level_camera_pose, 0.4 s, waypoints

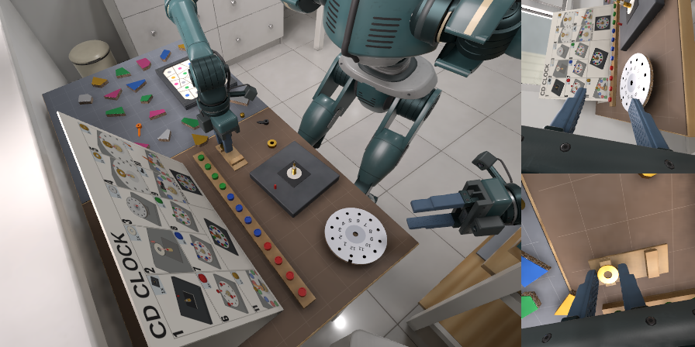R -127 550 497, 0 100 1, 57 1 -82, 27. L 249 477 241, -97 22 1, 22 97 -1, 56. Base. Camera 1332, -5 81 58, 100 6 0
R468638374500600501557501418027 L562619310403522501522597499056 B500500500

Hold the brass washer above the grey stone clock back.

R468635374500600501557501418020 L562622310
